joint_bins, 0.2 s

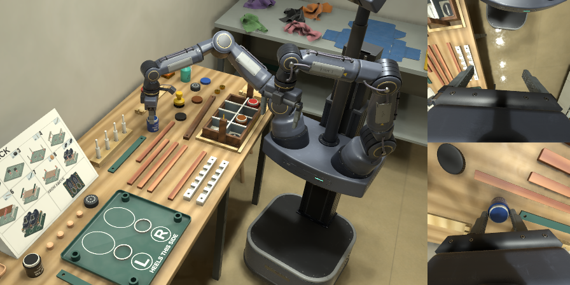R joints 76 39 50 64 -47 78 24, 380 -641 64, 0 0 -100, 81 59 0, 50. L joints -46 33 10 64 -17 100 54, 371 -72 321, 0 0 -100, 0 100 0, 110. Torso joints 447. Base. Camera 1496 424 1175, -65 -43 -63, -59 81 5

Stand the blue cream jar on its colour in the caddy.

128 128 128 128 128 128 128 78 128 128 128 128 128 128 128 255 128 128 128 128
